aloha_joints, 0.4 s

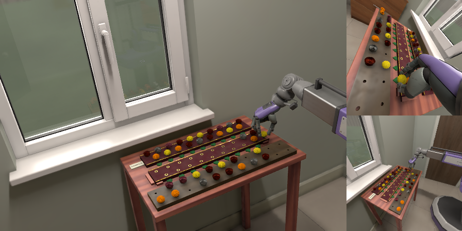R joints -8 94 144 34 -79 -67, 681 204 74, -1 0 -100, 28 96 0, 21, tips 15 29 122, 24 65 123, 7 66 123, -8 28 68, -16 30 59. Torso joints 468. Camera -427 711 804, 88 -11 -46, -19 -97 -12
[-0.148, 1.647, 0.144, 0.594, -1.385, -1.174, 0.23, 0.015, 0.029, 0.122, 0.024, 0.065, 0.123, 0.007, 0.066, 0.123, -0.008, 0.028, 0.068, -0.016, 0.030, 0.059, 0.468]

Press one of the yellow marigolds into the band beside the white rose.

[-0.242, 1.633, 0.181, 0.575, -1.319, -1.102, 0.06, 0.017, 0.044, 0.117, 0.022, 0.056, 0.121, 0.005, 0.058, 0.120, -0.009, 0.028, 0.064, -0.017, 0.031, 0.058, 0.468]
